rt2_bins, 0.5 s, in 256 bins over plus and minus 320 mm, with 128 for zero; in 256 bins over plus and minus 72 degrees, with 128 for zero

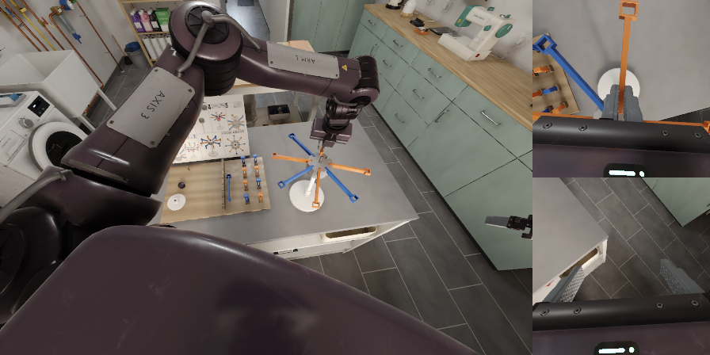R 431 -467 1224, 51 -23 -83, -12 -97 20, 110. L 594 -2 1140, 25 4 -97, 15 -99 -1, 7. Base. Head 22 57. Camera 121 23 1610, 50 20 -84, 37 -93 0

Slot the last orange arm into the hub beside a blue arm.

0 128 128 128 128 128 128 0 128 128 121 128 128 128 255 128 128 128 128 128
